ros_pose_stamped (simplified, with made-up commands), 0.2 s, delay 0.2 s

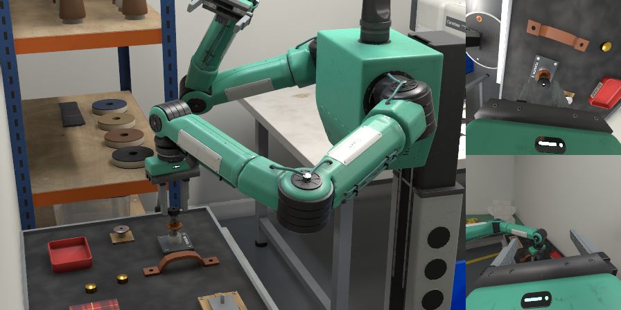R 449 -31 476, 53 84 -11, 81 -46 36, 110. L 592 188 101, 0 0 -100, 98 20 0, 36. Camera 792 1690 817, -20 -91 -37, -98 22 -1
right_pose: {position: {x: 0.4486, y: -0.0307, z: 0.4762}, orientation: {x: -0.575, y: -0.475, z: -0.632, w: 0.211}}
right_gripper: {position: 0.1100}
left_pose: {position: {x: 0.5916, y: 0.1885, z: 0.1006}, orientation: {x: 0.633, y: 0.774, z: -0.002, w: 0.001}}
left_gripper: {position: 0.0364}

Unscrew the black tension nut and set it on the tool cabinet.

right_pose: {position: {x: 0.4482, y: -0.0311, z: 0.4764}, orientation: {x: -0.574, y: -0.475, z: -0.632, w: 0.211}}
left_pose: {position: {x: 0.5909, y: 0.1873, z: 0.1009}, orientation: {x: 0.802, y: 0.598, z: -0.002, w: 0.000}}
left_gripper: {position: 0.0412}
